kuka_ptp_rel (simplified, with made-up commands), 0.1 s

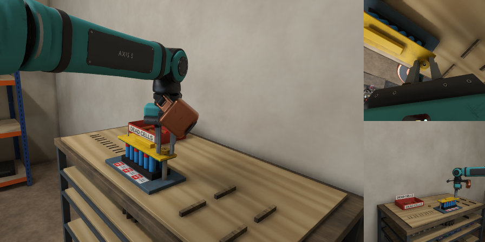R joints 19 -15 112 0 82 154, 482 -147 116, 0 0 -100, 11 -99 0, 25. Base. Camera -169 -297 377, 95 16 -26, 18 -98 5

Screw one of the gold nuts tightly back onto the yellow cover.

PTP_REL {A1 -0.03, A2 -0.04, A3 -0.02, A4 -0.01, A5 0.04, A6 0.54}
GRIP(14.1)
